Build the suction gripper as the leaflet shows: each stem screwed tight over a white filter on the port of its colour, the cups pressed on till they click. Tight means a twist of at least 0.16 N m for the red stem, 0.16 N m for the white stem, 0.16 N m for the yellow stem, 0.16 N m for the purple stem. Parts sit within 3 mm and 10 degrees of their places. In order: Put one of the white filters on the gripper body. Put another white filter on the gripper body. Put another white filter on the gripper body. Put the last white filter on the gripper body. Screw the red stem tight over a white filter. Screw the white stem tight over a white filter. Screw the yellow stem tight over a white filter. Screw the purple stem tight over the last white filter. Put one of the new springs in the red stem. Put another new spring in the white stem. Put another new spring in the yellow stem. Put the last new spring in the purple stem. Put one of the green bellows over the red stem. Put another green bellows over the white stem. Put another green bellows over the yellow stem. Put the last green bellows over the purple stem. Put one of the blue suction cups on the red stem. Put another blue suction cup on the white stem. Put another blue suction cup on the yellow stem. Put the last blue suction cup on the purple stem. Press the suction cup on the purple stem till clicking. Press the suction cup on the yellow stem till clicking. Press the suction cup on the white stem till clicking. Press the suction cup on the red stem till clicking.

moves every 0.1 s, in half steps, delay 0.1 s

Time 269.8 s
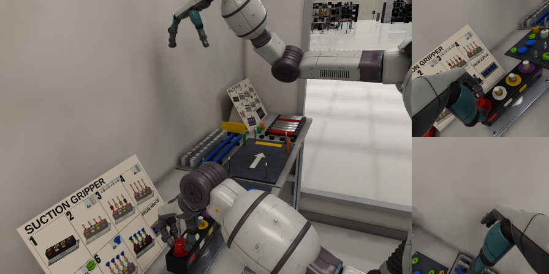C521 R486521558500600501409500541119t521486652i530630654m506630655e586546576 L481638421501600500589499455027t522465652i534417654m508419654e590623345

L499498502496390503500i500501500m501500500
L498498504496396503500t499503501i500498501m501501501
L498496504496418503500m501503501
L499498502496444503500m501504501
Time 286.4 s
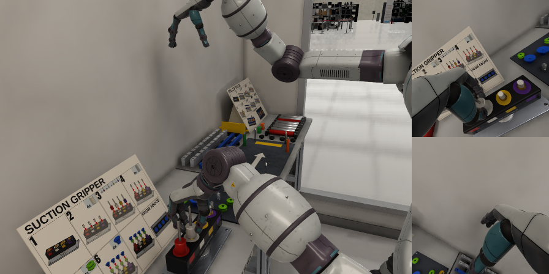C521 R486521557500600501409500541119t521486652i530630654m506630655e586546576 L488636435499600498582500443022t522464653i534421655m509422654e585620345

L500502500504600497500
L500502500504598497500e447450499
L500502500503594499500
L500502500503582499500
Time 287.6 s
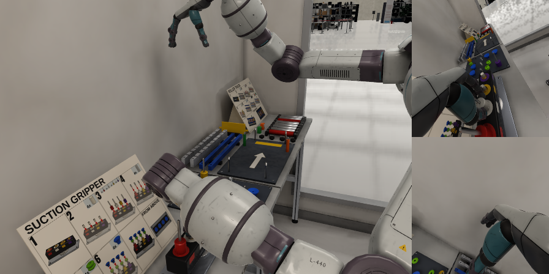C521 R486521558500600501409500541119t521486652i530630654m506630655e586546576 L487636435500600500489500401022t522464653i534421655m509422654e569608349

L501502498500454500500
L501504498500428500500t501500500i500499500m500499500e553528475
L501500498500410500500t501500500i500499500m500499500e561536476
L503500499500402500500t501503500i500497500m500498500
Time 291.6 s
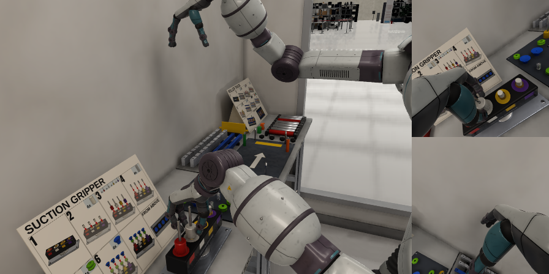C521 R486520557500600501409500541119t521486652i530630654m506630655e586546576 L488636435501600501596500471031t521468653i534416655m508416655e585624350

L500498504496404503500t501495500i500505500m501504500
L500498504496430500500i500506500m500506500
L499498502496458500500t500499500i500506500
L499500502497480501500t500501500i500501500m500506500
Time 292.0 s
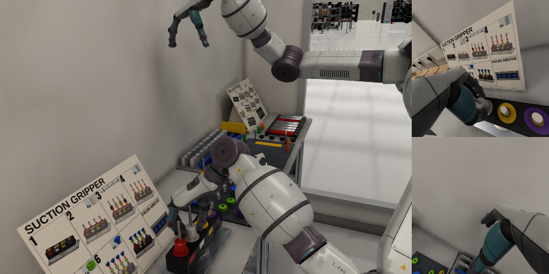C521 R486521558500600501409500541119t521486652i530630654m506630655e586546576 L488636435500600501596500527026t521466654i534420655m509420655e583632364

L500500500497504501500t501491498i499504498m500504498
L500500500498528499500t503479494i498509497m500508496
L501500498500562500500t504471491i498513496m499511494
L501500498502592501500t503470490i498514496m499512495
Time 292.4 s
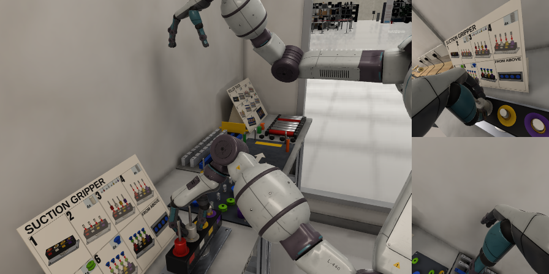C521 R486521558500600501409500540119t521486652i530630654m506630655e586546576 L488636436500600499598500522022t521465653i534422654m509422654e583630360

L501500498502606501500m499512495
L499500497503610499500
L499500497505606498500i497515495
L499500497505598498500
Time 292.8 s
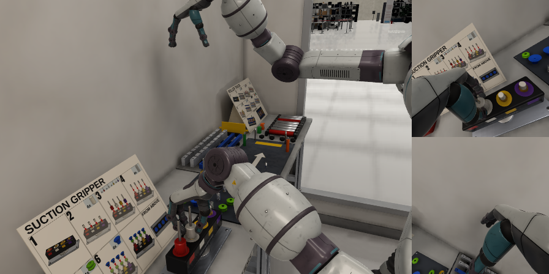C521 R486520557500600501409500540119t521486652i530630654m506630655e586546576 L488636435499600498590500457021t522463653i534421655m508422654e585620345

L500500500504596500500
L500500500503594499500
L499500497504594497500t501476492i498513496m500511495
L500500500504586497500t501490497i499505498m500505498
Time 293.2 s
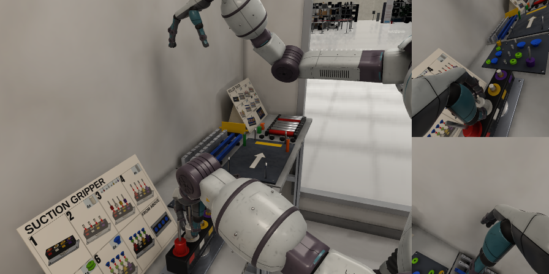C521 R486521558500600501409500541119t521486652i530630654m506630655e586546576 L488637435498600499541500409021t522463653i534421655m508422654e579608339

L500498500501572498500t500501500i500501500m500501500
L500498500501528498500i500499500m500499500
L501498498499478497500t500501500
L503500499499436497500i500499500m500499500e544524479
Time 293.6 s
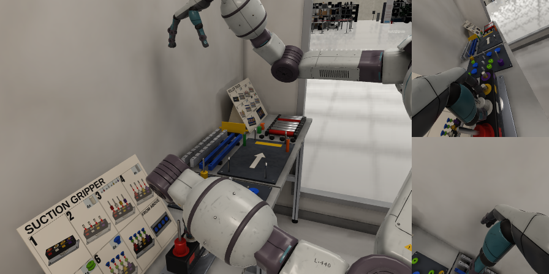C521 R486521558500600501409500541119t521486652i530630654m506630655e586546576 L487637435499600501495501400025t522466653i534420655m508421655e570606345

L502500501500412500500t501502500i500498500m500498500e567570504
L503500499499400502500t501503500i500497500m500497500e570580516
L500500500497398501500m500498499
L497498501499398502500t500501500m500499499e540552524
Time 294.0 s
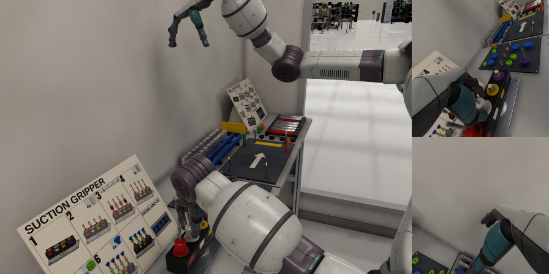C521 R486521557500600501409500540119t521486652i530630654m506630655e586546576 L488637435501600500557500418030t522468653i534417655m508417655e584619345

L499500502499396502500
L500500500496394503500e515564570
L499496502496396503500t499499500
L500496504496400503500i500503499e483542585
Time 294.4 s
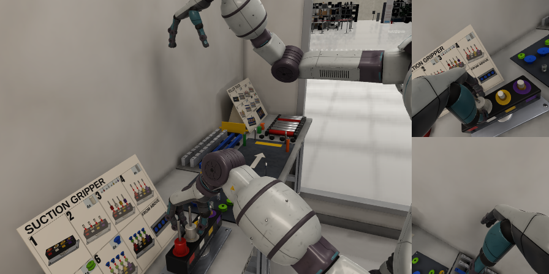C521 R486521557500600501409500541119t521486652i530630654m506630655e586547576 L488637435501600501595499470031t522468653i534416655m508417654e587628353

L500498504495416502500t499495500i500506499m501504500e473522569
L498498504495438502500i500506500
L497498501497462501500t500496500i499499500
Lt501499500i499500500m500499500
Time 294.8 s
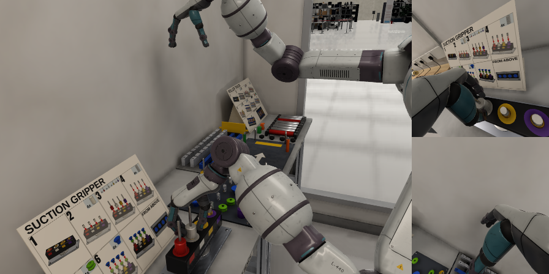C521 R486521558500600501409500541119t521486652i530630654m506630655e586546576 L488636436500600501595500532026t520466653i534420655m509420654e584635370

L500500500497510501500t502490498i499505499m499504499
L501500498497536501500t503479494i499511497m499509497
L499502497500568500500t503470490i498514496m499513495
L499502497503596499500i498514495
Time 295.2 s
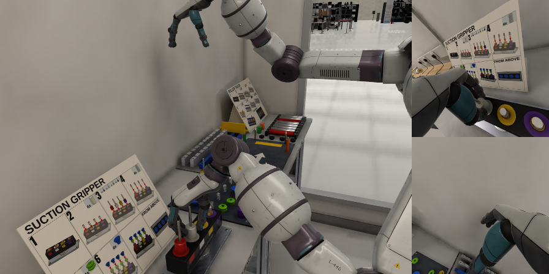C521 R486521558500600501409500540119t521486652i530630654m506630655e586546576 L488636436500600499598501519023t521464653i534421654m509421654e585632363

L499500497503608499500t503471490i498514495m500511495
L499500497504608500500
L499500497504606500500i498515496
L499500497505602498500
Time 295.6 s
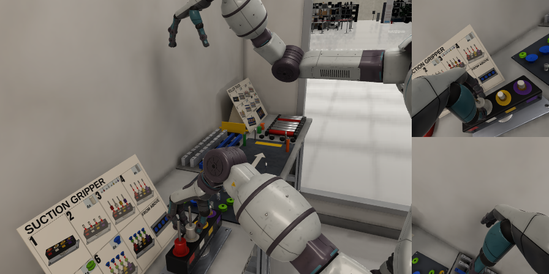C521 R486521557500600501409500540119t521486652i530630654m506630655e586546576 L488636435500600498589499454022t521463653i534421654m509422653e586622348

L498500499505598498500
L498500499504598497500
L498500499503596499500t502482495i498509497m499508497
L500500500503584499500t501496499i500502499m500502499
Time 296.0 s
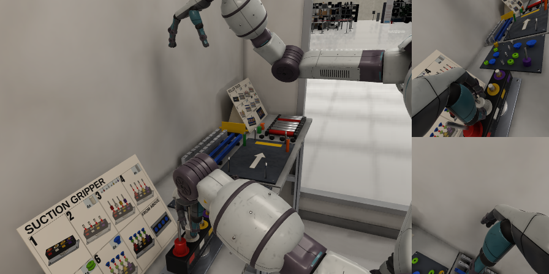C521 R486521558500600501409500541119t521486652i530630654m506630655e586546576 L488637435499600499527500404021t520463653i534421655m509421654e575609343

L500500500503558499500t501500500i500499500m500499500
L500500500501510498500t500501500
L500500500499462497500i500499500m500499500
L503500499498426499500t500500499i500499500m500499500e547520472
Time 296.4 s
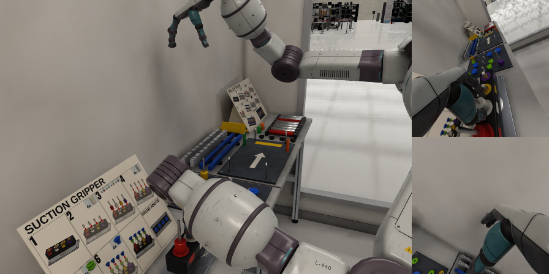C521 R486521558500600501409500541119t521486652i530630654m506630655e586546576 L487637435499600501497501400025t521465653i535420655m509420654e571608346

L503500499500408500500t501502500i500497500m500497500
L502500501500402500500e554532480
L498498499499404502500i500498500
L499500502499404502500t500501500e534548521
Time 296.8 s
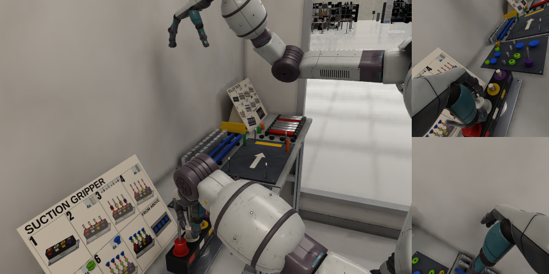C521 R486520557500600501409500540119t521486652i530630654m506630655e586546576 L488637435501600500562499421030t521467653i535417655m509416654e583614341

L499498502498400504500i499499500
L501498503498396504500i499500500
L501500503496392503500
L500500504497396501500t500498501i500504500m500501501
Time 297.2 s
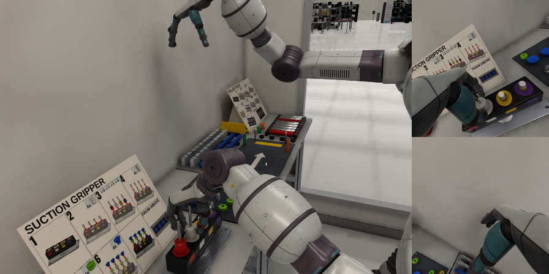C521 R486521557500600501409500541119t521486652i530630654m506630655e586546576 L488636435500600501596500473031t521467653i534416655m509416654e586623349

L498496504497414501500t500496501i500506500m500504501
L498498504496442500500
L499498502495472502500t501499500i500506500m500505500
Li500501499m500506499
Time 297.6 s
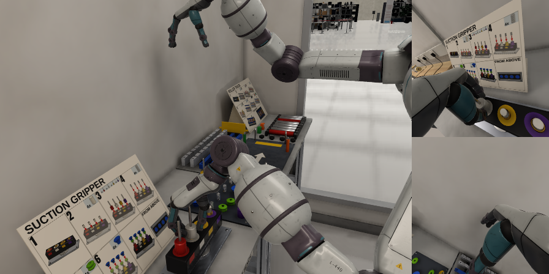C521 R486521558500600501409500541119t521486652i530630654m506630655e586546576 L488636435500600502594499533026t520467654i534420655m509419655e583633366

L501500498t502493498i499503499m500502499
L500500500498500499500t502481495i498508497m499506497
L502500501t503471491i498513496m499509495
Lt503467489i498516495m499512495
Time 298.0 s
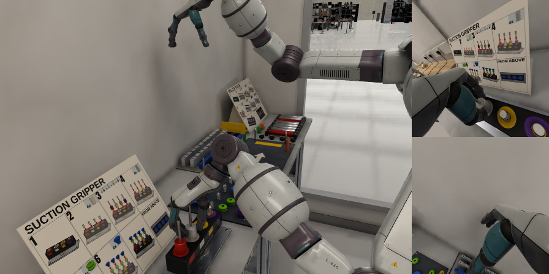C521 R486521557500600501409500541119t521486652i530630654m506630655e586546576 L488636435499600500593501536023t520465653i534421655m509422654e582633368

L500500500500506500500
L498500499500524500500t504469490
L498500499500548500500
L498500499501580498500
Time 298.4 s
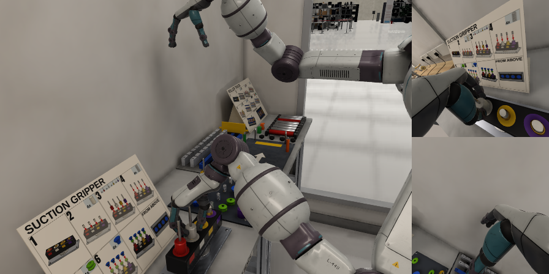C521 R486521558500600501409500540119t521486652i530630654m506630655e586546576 L488636436499600499597501525021t520464653i535422655m508423654e583631362

L499502497503602499500
L499502497504610500500
L501502498504608500500
L499502497505602498500
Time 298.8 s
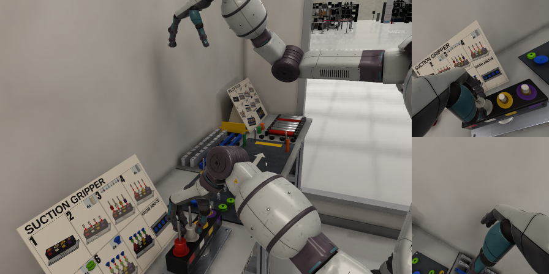C521 R486521557500600501409500540119t521486652i530630654m506630655e586546576 L488636435499600498593500464021t520464653i535422655m508422654e585622347

L498502499504596497500
L500502500504594497500
L500502500504594497500
L500502500504590497500t502483495i498509497m500507497
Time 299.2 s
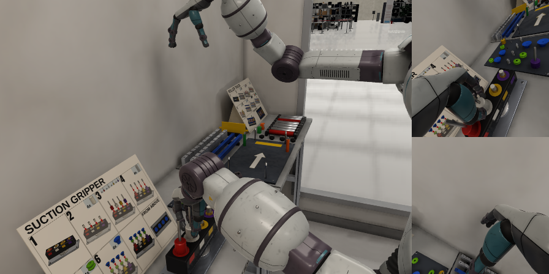C521 R486521558500600501409500541119t521486652i530630654m506630655e586546576 L488637435499600499547499412021t520463653i535421655m508422654e579609339

L500500500503580499500t500499500i500501500m500501500
L500500500501548498500t500501500i500499500m500499500
L500500500499498497500
L503502499498452499500t500500499i500499500m500499500e531510477
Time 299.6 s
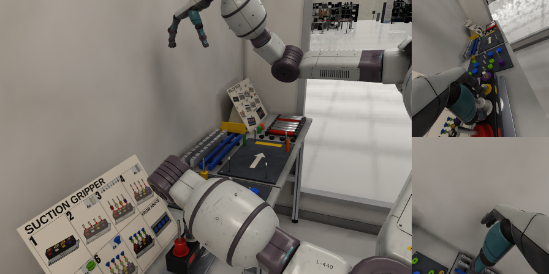C521 R486521558500600501409500541119t521486652i530630654m506630655e586546576 L487637435500600501495501400025t520466654i535420655m508421654e571606345

L504500500500420500500t501500500m500499500e561556494
L503498499500402500500t501504500i500496500m500496500e573582514
L500500500499398502500m500496499e565572518
L497498501496398503500
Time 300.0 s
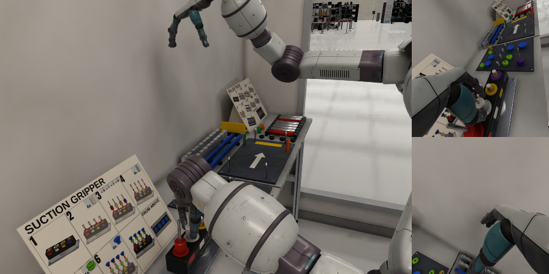C521 R486521557500600501409500540119t521486652i530630654m506630655e586546576 L488637435501600500543500410028t520467653i535419655m508418655e580616345

L499500502497396501500t500501500m500499500e533554536
L499498502498394504500t501499500i499500500m500501501
L499498502498394504500
L499498502496398503500m501501500
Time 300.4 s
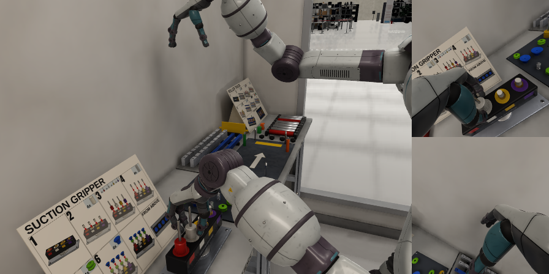C521 R486521557500600501409500541119t521486652i530630654m506630655e586546576 L488637435501600500593499463033t520470653i535416655m508416654e588627352

L498498504496410503500t501495500i499505500m501502500e476532577
L500496504495430502500t501494500i500507500m501505500
L499498502496452500500m500505500
L498498499497474501500t500500499i500502500m500505500
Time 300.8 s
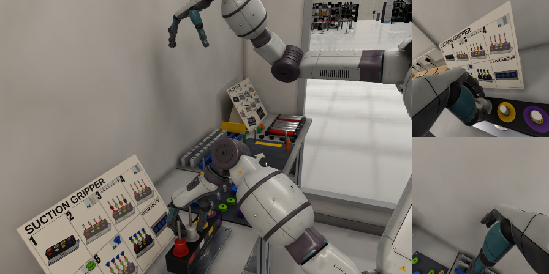C521 R486521558500600501409500541119t521486652i530630654m506630655e586546576 L488637436500600501597500525027t521466653i534419655m509418655e585635368

L498498499497500501500t501493499i499505499m499503499
L501498498497524501500t502482495i498509497m499507497
L501500498500554500500t504471491i498514495m499511495e514474435
L499500497502586501500t503470489i498515494m499512494
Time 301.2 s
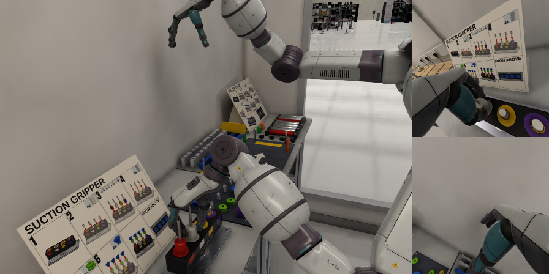C521 R486521558500600501409500541119t521486652i530630654m506630655e586546576 L488637436500600499597500524022t522464653i534422655m509421654e585634365

L499498497503604499500t503470490i498516495m500513495
L499498497504610500500m500512495
L499498497504608500500
L499498497504602500500
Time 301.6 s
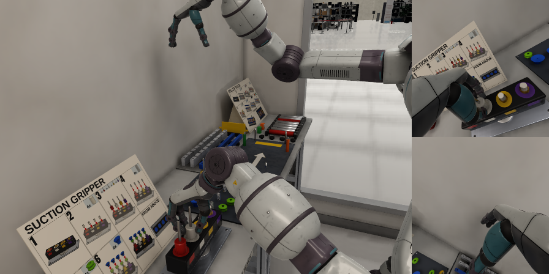C521 R486521557500600501409500540119t521486652i530630654m506630655e586546576 L488637435500600498592499461021t522463653i535422655m509421654e586624349

L498498499505598498500e469450472
L500498500505598498500e454450489
L500498500505598498500t502476492i497514496m499511496
L498498499504588497500t501490497i499506498m500505498
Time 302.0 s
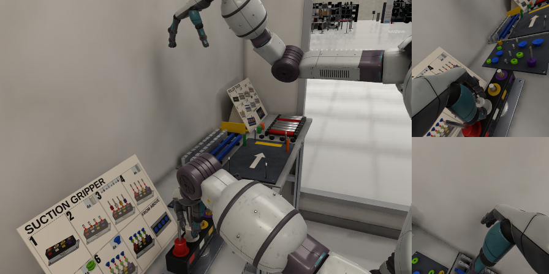C521 R486521558500600501409500541119t521486652i530630654m506630655e586546576 L488637435499600499542499409021t521463653i535422655m509421654e580612342

L500498500501574498500t501500500i500499500m500501500
L500498500501530498500t500501500m500499500
L502498501501478498500i500499500
L503500499498436499500t500500499m500499500e545522477
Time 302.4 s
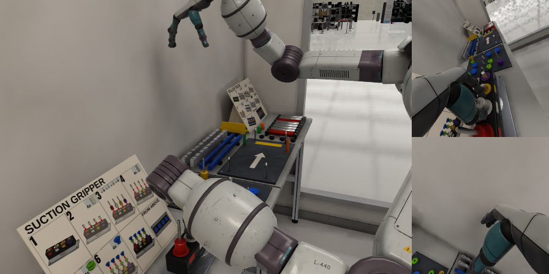C521 R486521558500600501409500541119t521486652i530630654m506630655e586546576 L487637435500600500498500400025t522465653i535420655m509420655e572608345

L503500499498414499500t500501500i500498500m500498500e556532476
L502500501500404500500t501503500i500496500m500496500
L500500500499402502500i500496499m500496499e550532489
L499498502499402502500
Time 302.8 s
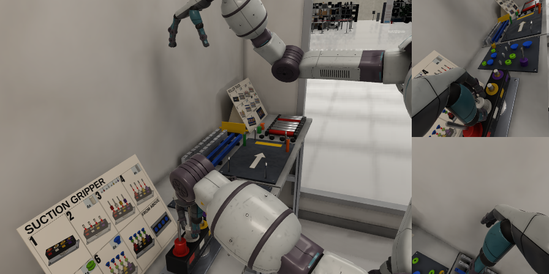C521 R486521557500600501409500540119t521486652i530630654m506630655e586547576 L488637435501600500548499412029t522466653i535418655m509417655e580613342

L499498502498400504500i499499500m500501500e529554536
L499500502498398504500t499500500i499500500
L500500504498394504500i499501500
L498498504496392503500t499499500i499502500
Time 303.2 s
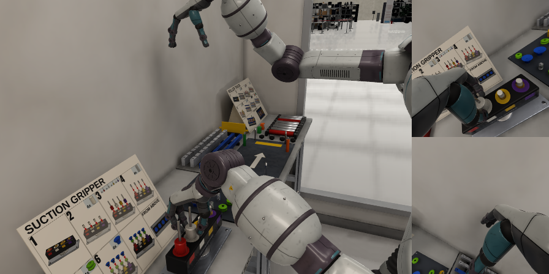C521 R486521557500600501409500541119t521486652i530630654m506630655e586546576 L488637435501600501597500475032t522468653i534415655m509416655e586626352

L498498504496408503500t500495500i500505500m500504500
L498496504496432503500i500505500m500505500
L499498502496460500500t500501500i500505500m500505500
L500498500t501501500i500505500m500505500
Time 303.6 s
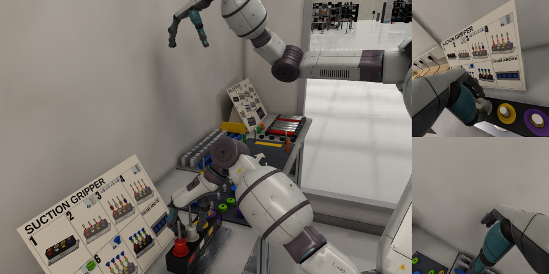C521 R486521558500600501409500541119t521486652i530630654m506630655e586546576 L488637436500600501596500529027t521467653i534419655m509419655e584633366

L500498500497510501500t501495499i499502499m500502499
L501500498500536500500t502483496i499507498m500507497
L501500498500568500500t502473492i498512496m500511495
L501500498502596501500t502470490i498514495m499513494
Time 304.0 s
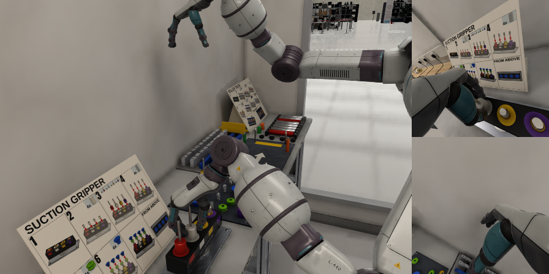C521 R486521558500600501409500540119t521486652i530630654m506630655e586546576 L488637436500600500597500525024t522466653i534421655m509422654e584633365

L501500498502608501500i498514495
L499500497504608500500m499513494
L499500497505604498500i497515495
L499498497505598498500
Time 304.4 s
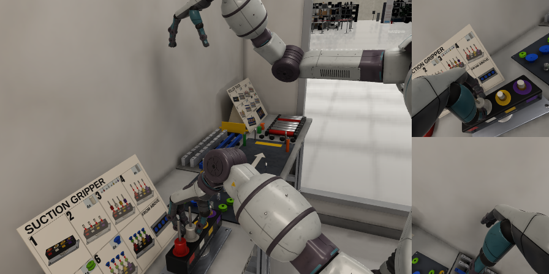C521 R486521557500600501409500541119t521486652i530630654m506630655e586546576 L488637436499600498584499445021t521463653i534422654m508422654e584617343

L499498497505596498500
L499500497505594498500e455456496
L499498497503592499500t502479494i499511497m500510496
L498498499503584499500t501493498i500504499m500503499
